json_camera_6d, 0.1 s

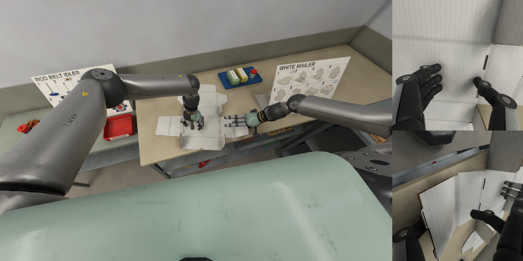R 243 -25 773, -55 27 79, -84 -21 -50, 44, tips 0 -31 129, 23 102 129, 0 30 130, -23 102 129. L -21 -33 786, 1 47 88, -100 -2 2, 61, tips 0 40 145, 23 -40 146, 0 -38 146, -23 -38 146. Base. Head -11 62. Camera 698, 0 -47 -88
{"right": {"position": [0.243, -0.025, 0.773], "rotation": [-0.027, 0.938, -0.345, -0.837, -0.210, -0.505], "gripper": 0.044, "thumb": [0.000, -0.031, 0.129], "index": [0.023, 0.102, 0.129], "middle": [0.000, 0.030, 0.130], "ring": [-0.023, 0.102, 0.129]}, "left": {"position": [-0.021, -0.033, 0.786], "rotation": [-0.032, 0.884, -0.466, -0.999, -0.024, 0.023], "gripper": 0.061, "thumb": [0.000, 0.040, 0.145], "index": [0.023, -0.040, 0.146], "middle": [0.000, -0.038, 0.146], "ring": [-0.023, -0.038, 0.146]}, "base": [0.000, 0.000, 0.000], "head": [-0.185, 1.080]}

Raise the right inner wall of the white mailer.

{"right": {"position": [0.224, -0.042, 0.744], "rotation": [-0.032, 0.940, -0.339, -0.817, -0.220, -0.533], "gripper": 0.044, "thumb": [0.000, -0.031, 0.128], "index": [0.023, 0.102, 0.130], "middle": [0.000, 0.030, 0.130], "ring": [-0.023, 0.102, 0.130]}, "left": {"position": [-0.020, -0.029, 0.792], "rotation": [-0.032, 0.884, -0.466, -0.999, -0.024, 0.023], "gripper": 0.046, "thumb": [0.000, 0.035, 0.145], "index": [0.023, -0.041, 0.147], "middle": [0.000, -0.036, 0.147], "ring": [-0.023, -0.039, 0.147]}, "base": [0.000, 0.000, 0.000], "head": [-0.186, 1.080]}
